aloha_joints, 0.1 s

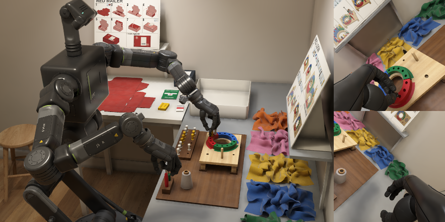R joints 34 67 -22 114 63 -75 22, 456 -351 210, 0 0 -100, 98 18 0, 30, tips 15 24 124, 23 69 126, 6 69 125, -10 40 66, -21 39 59. L joints 74 34 -82 99 42 -69 63, 545 97 133, 3 -1 -100, -99 13 -3, 3, tips 15 -38 124, 24 -54 125, 6 -57 126, -10 -42 56, -22 -42 51. Torso joints 332. Base. Camera 767 -1459 1039, -23 86 -46, 97 23 -5
[1.284, 0.595, -1.440, 1.724, 0.727, -1.209, 1.095, 0.03, 0.015, -0.038, 0.124, 0.024, -0.054, 0.125, 0.006, -0.057, 0.126, -0.010, -0.042, 0.056, -0.022, -0.042, 0.051, 0.594, 1.176, -0.389, 1.993, 1.108, -1.301, 0.379, 0.31, 0.015, 0.024, 0.124, 0.023, 0.069, 0.126, 0.006, 0.069, 0.125, -0.010, 0.040, 0.066, -0.021, 0.039, 0.059, 0.332, 0.000, 0.000, 0.000]

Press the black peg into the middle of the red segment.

[1.273, 0.593, -1.443, 1.719, 0.715, -1.201, 1.099, 0.00, 0.015, -0.048, 0.120, 0.022, -0.049, 0.123, 0.006, -0.051, 0.123, -0.011, -0.043, 0.056, -0.022, -0.042, 0.051, 0.594, 1.176, -0.389, 1.993, 1.108, -1.300, 0.379, 0.31, 0.015, 0.024, 0.124, 0.023, 0.069, 0.126, 0.006, 0.069, 0.125, -0.010, 0.040, 0.066, -0.022, 0.039, 0.059, 0.332, 0.000, 0.000, 0.000]
